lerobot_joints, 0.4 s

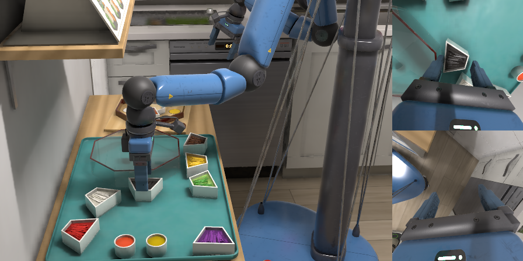R joints 12 -22 136 0 -93 108, 359 -275 917, 35 -8 -93, 81 -48 34, 94. L joints 50 16 84 0 -101 -37, 371 567 840, 0 0 -100, -23 97 0, 65. Torso joints 716. Base. Camera -9 1533 1479, 22 -87 -44, -97 -25 0
{"right_j1.pos": 11.8, "right_j2.pos": -21.7, "right_j3.pos": 135.7, "right_j4.pos": -0.2, "right_j5.pos": -93.0, "right_j6.pos": 107.5, "right_grip.pos": 100, "left_j1.pos": 50.4, "left_j2.pos": 16.4, "left_j3.pos": 84.0, "left_j4.pos": 0.0, "left_j5.pos": -100.5, "left_j6.pos": -36.8, "left_grip.pos": 69, "t1.pos": 716.5, "forward.pos": 0.0, "left.pos": 0.0, "turn_left.pos": 0.0}

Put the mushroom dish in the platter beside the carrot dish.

{"right_j1.pos": 11.8, "right_j2.pos": -21.7, "right_j3.pos": 135.7, "right_j4.pos": -0.2, "right_j5.pos": -93.0, "right_j6.pos": 107.5, "right_grip.pos": 100, "left_j1.pos": 50.1, "left_j2.pos": 16.1, "left_j3.pos": 82.1, "left_j4.pos": 0.0, "left_j5.pos": -98.3, "left_j6.pos": -36.5, "left_grip.pos": 69, "t1.pos": 716.5, "forward.pos": 0.0, "left.pos": 0.0, "turn_left.pos": 0.0}
